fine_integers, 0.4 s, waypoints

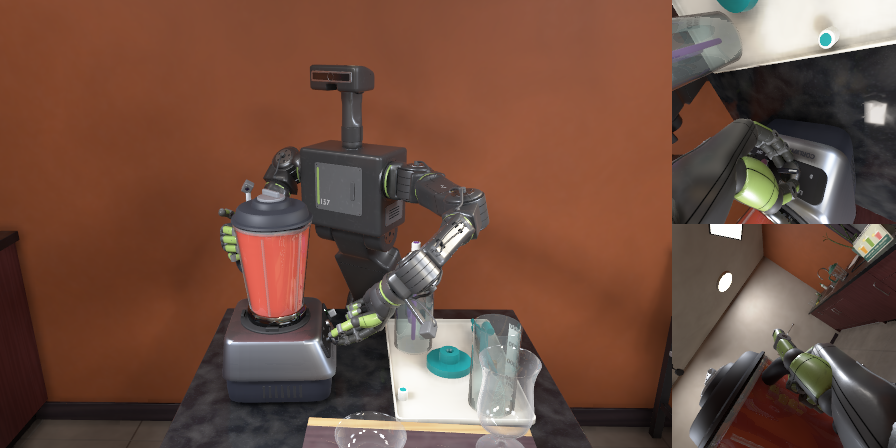R 609 133 1229, 31 94 17, 95 -32 4, 0, tips 66 94 79, 22 43 68, 5 41 60, -12 40 61, -29 47 70. L 591 323 1046, 56 -72 -41, 74 20 65, 21, tips 16 -29 124, 24 -65 125, 6 -65 125, -10 -41 61, -21 -40 56. Base. Camera 1401 867 1604, -79 -53 -31, -55 83 -1
60926,13305,122889,-12805,-9702,-15672,0,6609,9418,7906,2185,4320,6822,531,4100,5964,-1203,4037,6119,-2919,4697,7036,59101,32290,104639,15023,13142,-793,2104,1562,-2914,12372,2358,-6511,12476,636,-6524,12495,-987,-4140,6108,-2110,-4042,5553,0,0,0

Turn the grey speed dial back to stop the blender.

60844,13115,122729,-12891,-9667,-15626,0,6404,9568,7934,2201,4454,6661,530,4259,5796,-1248,4061,5976,-2923,4679,7060,59287,32126,104588,15017,13144,-789,3240,1517,-2252,12385,2374,-7153,12489,636,-7194,12508,-992,-4136,6105,-2115,-4058,5507,-7,8,0
